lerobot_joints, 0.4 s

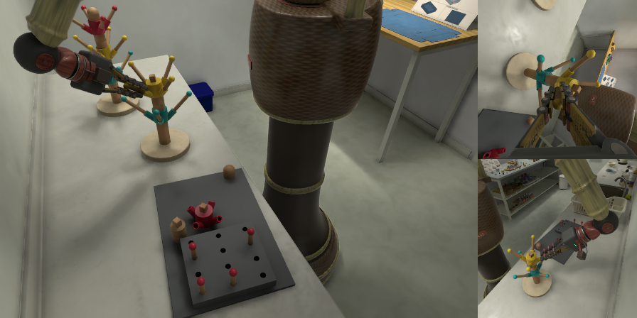R joints -23 67 8 66 -16 86 -110, 549 138 243, -56 -52 -64, -37 -54 76, 10. Torso joints 538. Base. Camera 385 1003 697, -11 -75 -65, -99 15 -1
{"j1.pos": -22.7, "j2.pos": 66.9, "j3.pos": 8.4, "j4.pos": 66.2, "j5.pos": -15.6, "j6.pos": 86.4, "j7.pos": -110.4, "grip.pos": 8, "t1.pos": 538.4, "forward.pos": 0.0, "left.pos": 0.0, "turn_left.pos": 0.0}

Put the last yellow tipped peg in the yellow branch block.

{"j1.pos": -22.6, "j2.pos": 65.9, "j3.pos": 10.4, "j4.pos": 66.1, "j5.pos": -16.1, "j6.pos": 84.9, "j7.pos": -56.2, "grip.pos": 0, "t1.pos": 538.0, "forward.pos": 0.0, "left.pos": 0.0, "turn_left.pos": 0.0}
